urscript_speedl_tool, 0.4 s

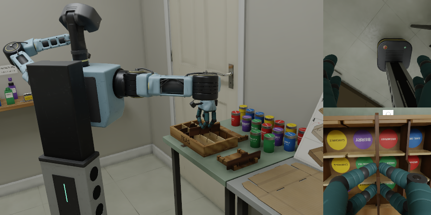R 170 560 1387, -10 100 0, -45 -4 89, 0, tips 19 -6 130, 19 8 130, -19 8 130, -19 -6 130. L -438 356 1630, 0 100 0, 93 0 -37, 112, tips 19 66 131, 19 -66 131, -19 -66 131, -19 66 131. Base. Camera 649, -2 31 95, 100 7 0

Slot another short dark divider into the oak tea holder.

speedl(in_tool([0.004, -0.002, 0.021, -0.01, -0.09, 0.00]), a=5) # right
rq_move(255) # right
set_thumb([0.000, 0.000, 0.000]) # right
set_index([0.000, 0.000, 0.000]) # right
set_middle([0.000, 0.000, 0.000]) # right
set_ring([0.000, 0.000, 0.000]) # right
speedl(in_tool([0.000, 0.000, 0.000, 0.00, 0.00, 0.00]), a=5) # left
rq_move(0) # left
set_thumb([0.000, 0.000, 0.000]) # left
set_index([0.000, 0.000, 0.000]) # left
set_middle([0.000, 0.000, 0.000]) # left
set_ring([0.000, 0.000, 0.000]) # left
set_base([0.000, 0.000, 0.000])
